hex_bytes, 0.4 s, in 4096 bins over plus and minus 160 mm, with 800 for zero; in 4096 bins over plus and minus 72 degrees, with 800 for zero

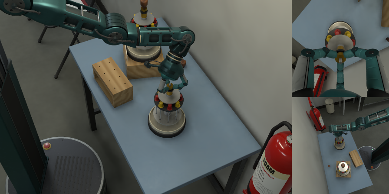R 109 1259 1036, 0 100 0, 64 0 77, 20, tips 0 -18 135, 15 9 135, -17 10 135. Base. Camera 1503, 1 79 62, 100 -1 0

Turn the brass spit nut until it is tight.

800800800800800800D2F80075B8458C987987571C88A87A800800800
